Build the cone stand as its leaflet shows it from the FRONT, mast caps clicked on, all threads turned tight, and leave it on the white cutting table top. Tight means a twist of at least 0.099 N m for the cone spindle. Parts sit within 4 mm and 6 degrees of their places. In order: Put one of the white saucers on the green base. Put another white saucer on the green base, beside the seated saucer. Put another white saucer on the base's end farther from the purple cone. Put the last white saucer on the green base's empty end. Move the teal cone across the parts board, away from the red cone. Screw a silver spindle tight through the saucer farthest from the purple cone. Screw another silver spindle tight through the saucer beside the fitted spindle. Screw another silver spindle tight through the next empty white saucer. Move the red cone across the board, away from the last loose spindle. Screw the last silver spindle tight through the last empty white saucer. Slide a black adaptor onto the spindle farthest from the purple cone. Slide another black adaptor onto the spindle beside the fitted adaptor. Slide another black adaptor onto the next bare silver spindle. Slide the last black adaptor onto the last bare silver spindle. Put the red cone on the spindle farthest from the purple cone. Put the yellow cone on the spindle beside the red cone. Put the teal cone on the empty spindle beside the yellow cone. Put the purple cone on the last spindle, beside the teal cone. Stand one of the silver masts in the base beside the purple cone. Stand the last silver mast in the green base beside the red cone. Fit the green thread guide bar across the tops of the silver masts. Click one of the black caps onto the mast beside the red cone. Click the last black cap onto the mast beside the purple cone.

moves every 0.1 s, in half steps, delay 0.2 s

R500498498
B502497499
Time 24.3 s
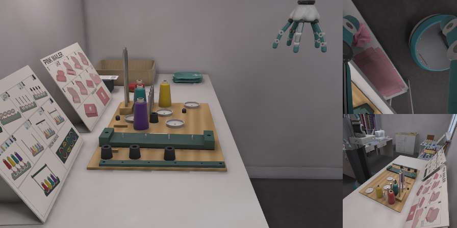C521 R620545554500600500511500401158t500410647i585472647m553573647r447573647l415472647e653426476

B506490498
B512480495
B519470493
B524461491
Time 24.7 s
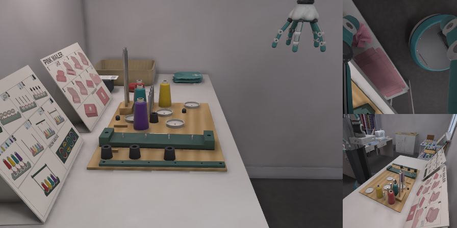C521 R619545557500600500510500401158t500410647i585472647m553573647r447573647l415472647e651426480

B528454489
B531449488
R500500502 B534446487
B534445486
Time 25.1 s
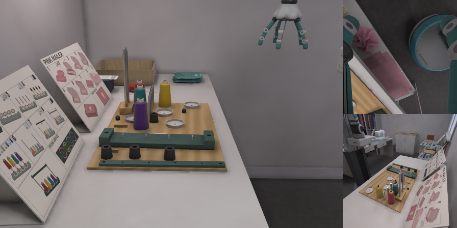C521 R608545577500600500507500400158t500410647i585472647m553573647r447573647l415472647e638426499

B534445486
B533447487
B530451488
B526457490
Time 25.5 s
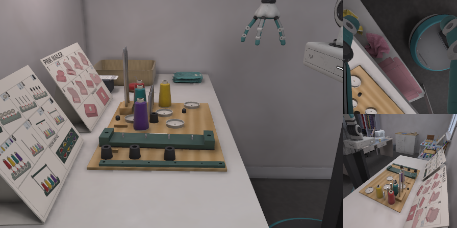C521 R596545603500600500503500400158t500410647i585472647m553573647r447573647l415472647e623426523

B522465492
B516474494
B510483496
hold
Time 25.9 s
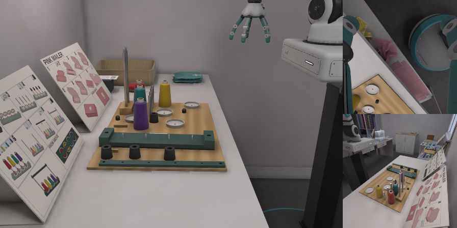C521 R588546620500600500500500400158t500410647i585472647m553573647r447573647l415472647e614426539

hold
hold
hold
hold
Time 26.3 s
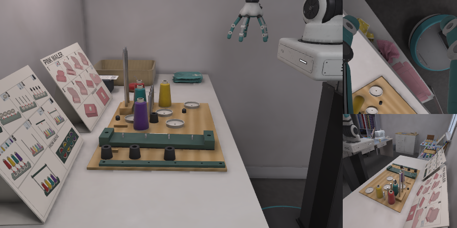C521 R588545621500600500500500400158t500410647i585472647m553573647r447573647l415472647e613426540

hold
hold
hold
hold
Ri505499498l495499498
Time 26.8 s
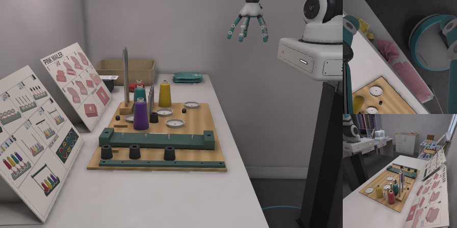C521 R588545621500600500500500400158t500410647i585472647m553573647r447573647l415472647e613426541

Ri513496493l487496493
Ri519494489l481494489
Ri518494489l482494489
Ri512496491l488496491
Ri509497492l491497492
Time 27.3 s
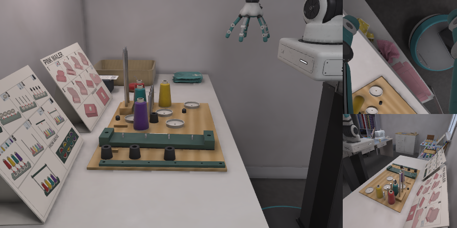C521 R588545621500600500500500400158t500410647i600468639m553573647r447573647l400468639e613426541

Ri504499496l496499496
Ri504499497l496499497
R498498498t500502500i505498495m499499500r501499500l495498495
R491496492t500505500m497496500r503496500
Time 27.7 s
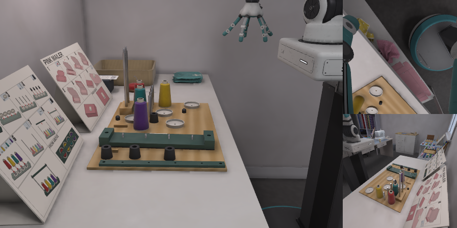C521 R588545621500600500500500400158t500410647i608465633m553573647r447573647l392465633e613426541

R482494487500502500500t500508500m495493500r505493500
R473498481t500510500m494492500r506492500
R467506478500502500500t500510500m494492500r506492500
R461512475500504500500t500508500m494492500r506492500
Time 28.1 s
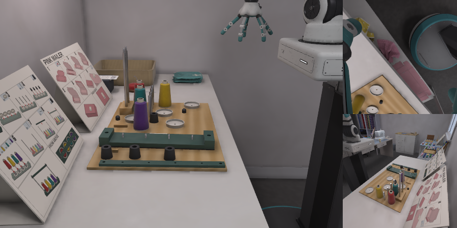C521 R585545620500600500499500400149t500417647i612463629m548567647r452567647l388463629e612425539

R458516473t500505500m494492500r506492500
R458520473500504502500t500505500m494491500r506491500
R459522475t500506500m494491500r506491500
R459524475500504500500t500507500m494491500r506491500
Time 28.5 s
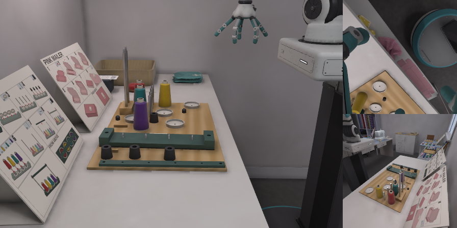C521 R577548614500600500497500400126t500427647i613463629m541557647r459557647l387463629e609426539

R459524475t500508500m493491500r507491500
R460524473500502500500t500508500m493491500r507491500
R460522473500504502500t500508500m494492500r506492500
R459522475500504502500t500508500m497496500r503496500
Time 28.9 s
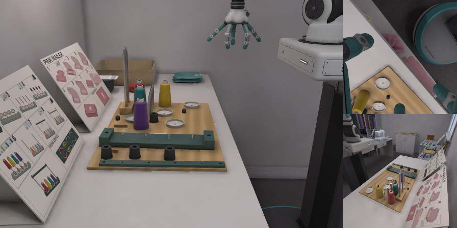C521 R568553609501600500495500400102t500436647i613463629m533546647r467546647l387463629e606427540

R461524475500504500500t500508500m498497500r502497500
R462524473t500505500
R460524473500502502500t500505500
R459524475500504502500t500501499m499499499r501499499
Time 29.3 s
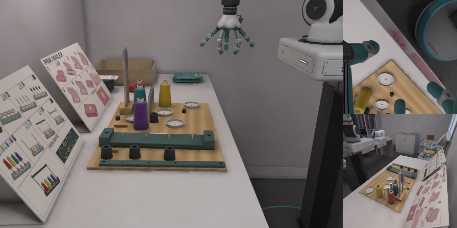C521 R558559603501600500491500400085t500447647i613463629m529540647r471540647l387463629e601428542

R459524475t500506499i498501502m496495499r504495499l502501502
R462522473500504500500t500502500i501500500m500499500r500499500l499500500
R462522473t500503500i500500501m499498500r501498500l500500501
R461524475500504502500t500500501i501500499m502502500r498502500l499500499
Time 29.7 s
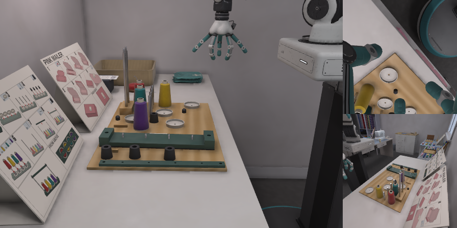C521 R550564598500600500489500401078t500451646i612464630m527537646r473537646l388464630e596430543

R461526475m501502500r499502500
R461524475500502502500
R463526476500504500500t500500499i502499498l498499498
R467526478i502499498l498499498
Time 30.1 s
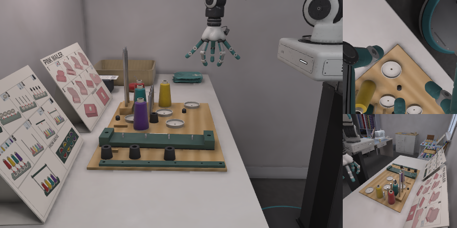C521 R541570593500600500487500401080t500452647i610464632m528538646r472538646l390464632e590433544

R471524481
R476522486500502502500i503499497l497499497
R480522487
R486520490
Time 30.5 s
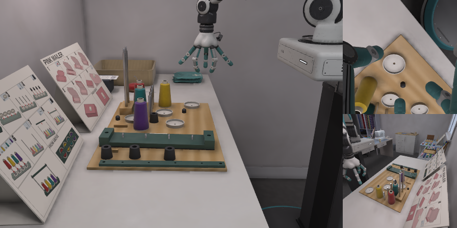C521 R534575589500600500485500401080t500452646i610464632m528539646r472539646l390464632e584436545

R491518492i503499497l497499497
R497510495
hold
hold
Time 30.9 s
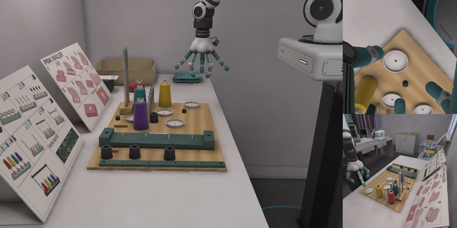C521 R531580587500600500484500401080t500452646i611464631m528539646r472539646l389464631e580438546

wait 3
R504498501
hold
hold
R502498498
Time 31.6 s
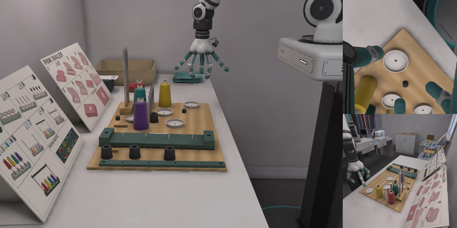C521 R531580587500600500484500401080t500452646i611464631m528539646r472539646l389464631e581438546

hold
R500500498502502500500
R491516492
R482538487
R474558486500502500500
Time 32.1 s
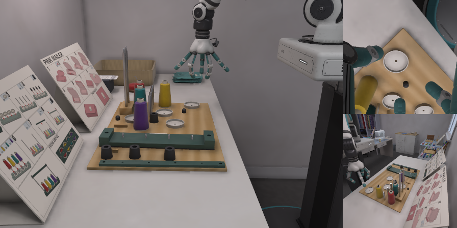C521 R530581586500600500484500401080t500452646i611464631m528539646r472539646l389464631e580439547

R472570483
R474572484500502500500
R478566486
R484554489
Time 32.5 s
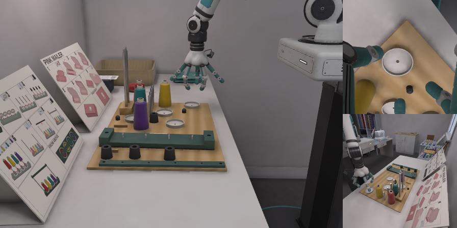C521 R524596583501600500482500402080t500452646i611464631m528539646r472539646l389464631e569448550

R491542490502502502500
R497524495
hold
hold
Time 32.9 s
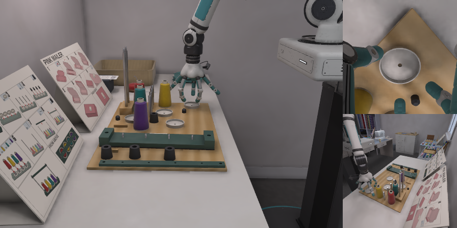C521 R522605581500600501481501402080t500452646i611464631m528539646r472539646l389464631e564454552

hold
R500506500
R500516500
R500522498
R502524498
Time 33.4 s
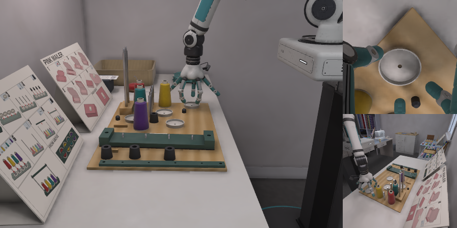C521 R521607581500600501481501402080t500452646i611464631m528539646r472539646l389464631e563456553

R502522500
R502518500
R502508500500500500500
R502502498
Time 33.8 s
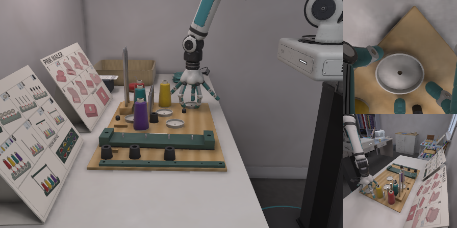C521 R521612581500600501481501402080t500452646i611464631m528539646r472539646l389464631e561459554

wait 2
Rt500501500i502499498m499499500r501499500l498499498
Rt500504500m497496500r503496500
hold
Rt500504500i501500499l499500499
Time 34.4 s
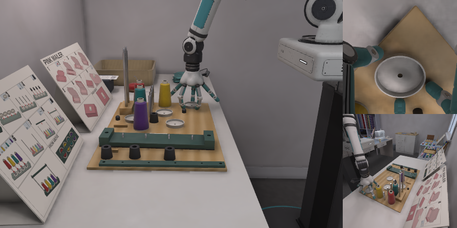C521 R521612581500600500481500402078t500453646i612464630m528538646r472538646l388464630e561460554

Rt500504500m497496500r503496500
Rt500504500
Rt500504500m497497500r503496500
Rt500499500m500500501r503496500
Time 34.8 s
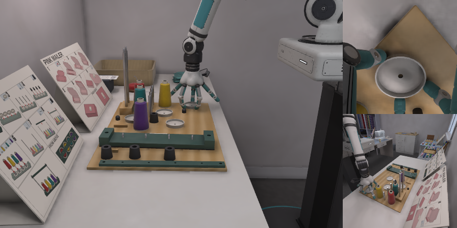C521 R521612581500600500481500402068t500458646i611464631m525535646r475534646l389464631e561460554

Rr501499500
Rt500504499m498497499r502498499
Rt500510497i499500501m496494498r503496498l501500501
Rt500512497i495502504m494491497r505492497l505502504
R500494500i493502506l507502506
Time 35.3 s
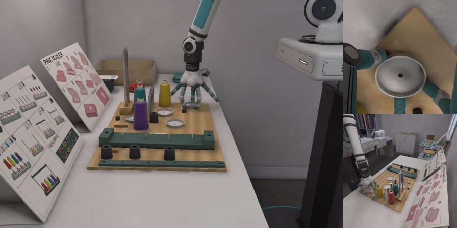C521 R521613581500600500481500402065t500459646i611464631m524534646r477532646l389464631e561460554

R501470496500500500500i494502505l506502505
R499440492i494502505m494492498l506502505
R496414487r505493498
R493402483
